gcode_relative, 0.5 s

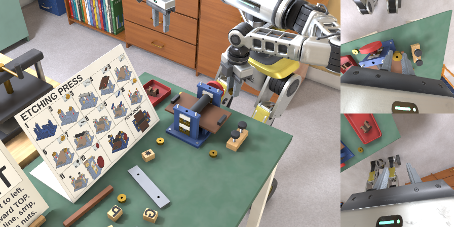R 304 -235 1042, 0 0 -100, 0 -100 0, 48. L 320 153 974, 0 0 -100, 25 97 0, 24. Base. Camera 1111 743 1761, -48 -55 -68, -75 66 0

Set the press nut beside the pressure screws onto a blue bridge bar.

T2 G91 G1 X17.0 Y-34.1 Z20.2 A0.1 B0.4 C57.8 S0.2
